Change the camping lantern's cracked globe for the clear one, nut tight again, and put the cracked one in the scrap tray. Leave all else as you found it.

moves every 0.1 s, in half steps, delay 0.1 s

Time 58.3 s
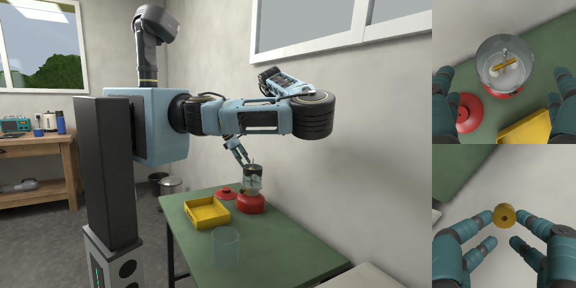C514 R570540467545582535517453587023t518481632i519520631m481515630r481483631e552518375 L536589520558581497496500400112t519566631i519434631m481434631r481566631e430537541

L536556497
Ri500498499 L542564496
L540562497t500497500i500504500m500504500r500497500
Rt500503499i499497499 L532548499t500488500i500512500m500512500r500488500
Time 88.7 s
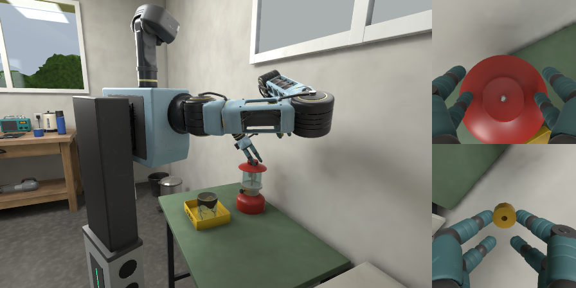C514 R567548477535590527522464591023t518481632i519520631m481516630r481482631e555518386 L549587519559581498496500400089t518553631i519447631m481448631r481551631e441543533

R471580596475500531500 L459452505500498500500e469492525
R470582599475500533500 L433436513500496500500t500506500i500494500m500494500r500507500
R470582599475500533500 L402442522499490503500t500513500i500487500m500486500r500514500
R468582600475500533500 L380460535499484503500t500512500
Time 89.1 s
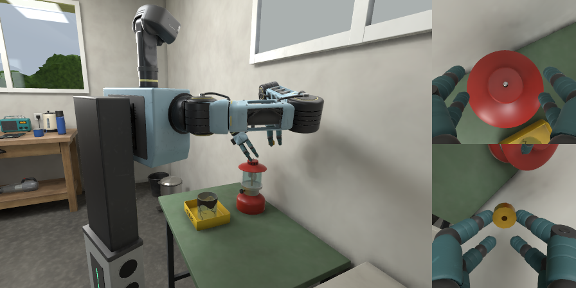C514 R563562493517598513527483595023t518481632i519520631m481516630r481482631e557520407 L539579522559581500500500400106t518562631i519439631m481439632r481561632e434541538

R468582600478500530500 L367478545498480505500
R469580602479500527500 L360486550498478505500
R469570597485500520500 L358490551499478507500i500499500
R472558589491500513500 L357490549499478507500
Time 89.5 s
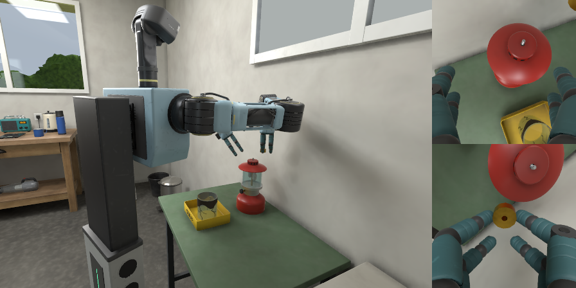C514 R558575509502600501529499596023t518481632i519520631m481516630r481482631e552524429 L517576530557582506512500401112t518566631i519434631m481433631r481566631e414541546

R478540567 L365492546499478507500
R484524547 L376492541499480507500
R491512524 L403492533500484504500
L431494522500488504500
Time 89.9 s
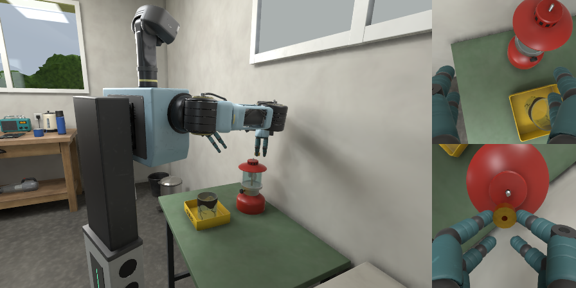C514 R555579517500600499529500596023t518481632i519520631m481516630r481482631e546526440 L498575537554583512522500402112t518566631i519434631m481433631r481566631e396538548

L461498511
hold
hold
hold
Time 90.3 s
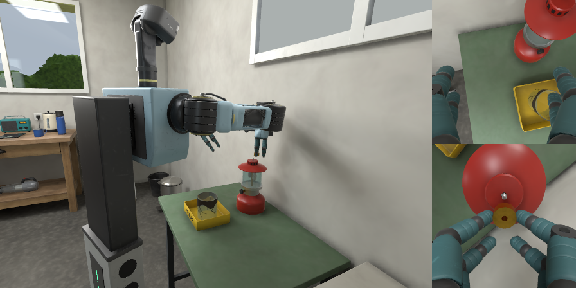C514 R555580517500600500529500596023t518481632i519520631m481516630r481482631e546526441 L494575538553584513524500403112t518566631i519434631m481433631r481566631e391537547

hold
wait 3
R500498496 L503498497
R502498495
hold
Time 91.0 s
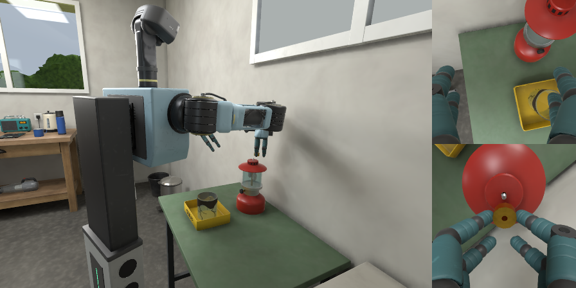C514 R555579517500600500529500596023t518481632i519520631m481516630r481482631e546526440 L495575538553584513524500403112t518566631i519434631m481433631r481566631e391537547

hold
hold
hold
R489500500
R479504503
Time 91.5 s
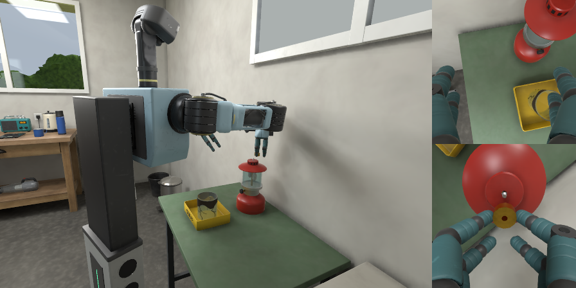C514 R556579517500600500529500596023t518481632i519520631m481516630r481482631e546526440 L495575538553584513524500403112t518566631i519434631m481433631r481566631e392537548

R474510505
R474514505
R481516502
R491516500
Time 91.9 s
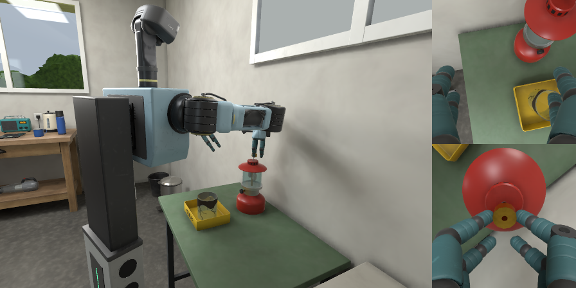C514 R551582518500600500529500596023t518481632i519520631m481516630r481482631e545527441 L495575538553584513524500403112t518566631i519434631m481433631r481566631e392537548

R497516497
R498516496
R498514496
R498512496
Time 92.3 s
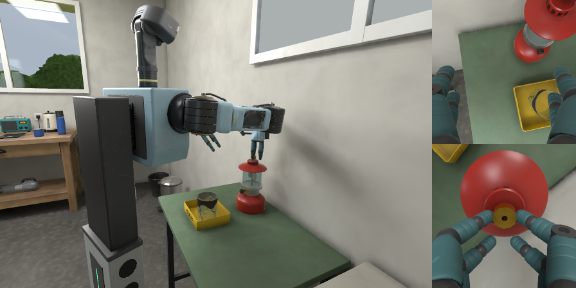C514 R551585518500600500529500596023t518481632i519520631m481516630r481482631e545529441 L495575538553584513524500403112t518566631i519434631m481433631r481566631e392537547

hold
hold
hold
R496502491500548500500
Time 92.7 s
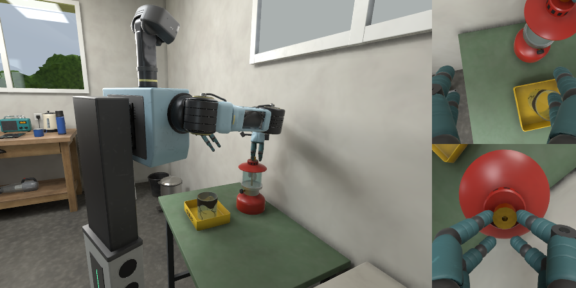C514 R551585518500600500529500596023t518482632i519521631m481516630r481482631e545529441 L495575538553584513524500403112t518566631i519434631m481433631r481566631e392537547

R491502484500596500500
R485500481500636500500
R481500482500650500500
R478500486500656500500
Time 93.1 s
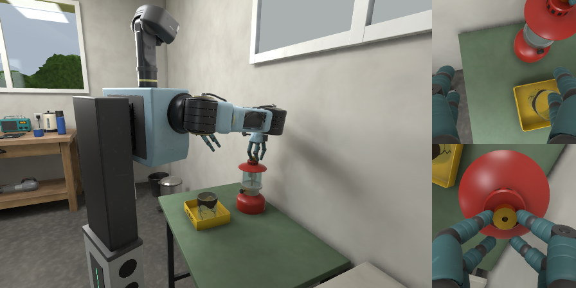C514 R550585516500600500579500561023t518482632i519521631m481516630r481482631e546530439 L495575538553584513524500403112t518566631i519434631m481433631r481566631e392537547

R476500491500656500500
R474500496501658502500
R476500500501656502500
R476500506500658500500
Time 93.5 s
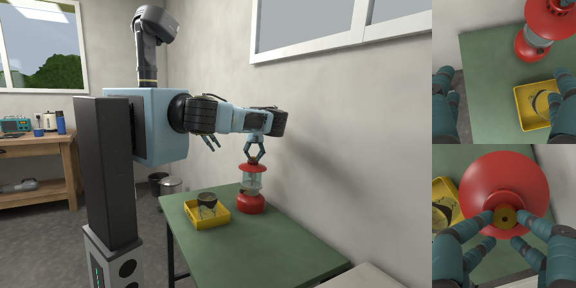C514 R546585515500600500598500478023t518482632i519521631m481516630r481482631e547531438 L495575538553584513524500403112t518566631i519434631m481433631r481566631e392537547

R479500512500656500500
R482500515500658500500
R486500517500656500500
R491500519500656500500
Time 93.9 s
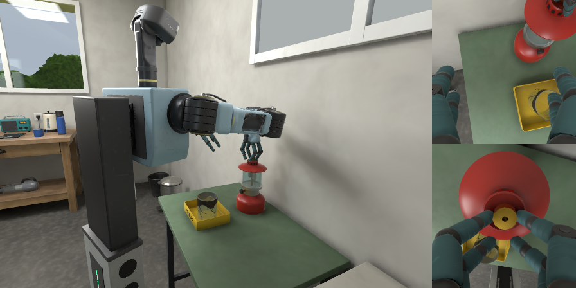C514 R543586518500600500535500406023t518482632i519521631m481516630r481482631e545532441 L495575538553584513524500403112t518566631i519434631m481433631r481566631e392537547

R496500521500656500500
R501500522500656500500
R507500521500656500500
R512500517500656500500
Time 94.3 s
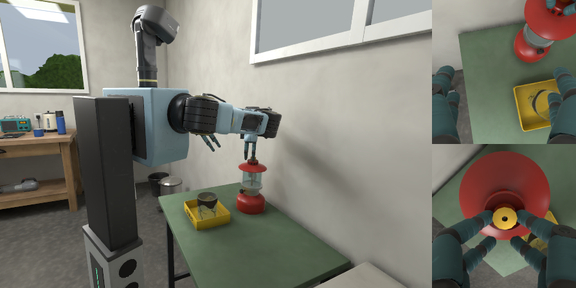C514 R543586522500600500460500408023t518482632i519521631m481516630r481482631e542532445 L495575538553584513524500403112t518566631i519434631m481433631r481566631e392537547

R517500514500658500500
R519500509500658500500
R522498505500658500500
R522498499500656500500
